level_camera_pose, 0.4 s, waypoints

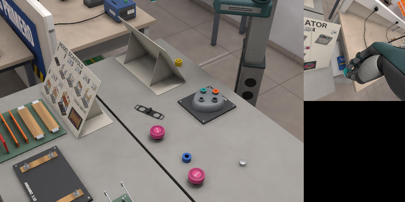R 10 927 1931, 19 98 3, -95 17 25, 1, tips 16 37 124, 24 55 125, 7 52 125. Base. Camera 1269, 0 66 75, 100 0 0
R502732733519598503405517525001t500500500i500500500m500500500 B500500500

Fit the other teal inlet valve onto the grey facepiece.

R502732733518598503405517525000t500504499i499498500m500498499 B468502424
